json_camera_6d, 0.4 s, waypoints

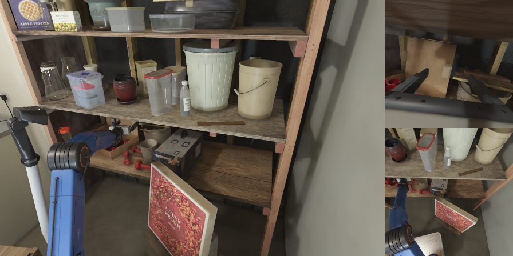R -465 -42 1585, 10 -37 92, 99 4 -10, 128. Camera 1567, -1 -88 -47
{"arm": {"position": [-0.465, -0.042, 1.585], "rotation": [-0.003, -0.927, -0.374, 0.995, 0.036, -0.097], "gripper": 0.128}}

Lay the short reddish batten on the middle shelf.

{"arm": {"position": [-0.453, -0.088, 1.696], "rotation": [-0.005, -0.928, -0.373, 0.998, 0.020, -0.062], "gripper": 0.128}}
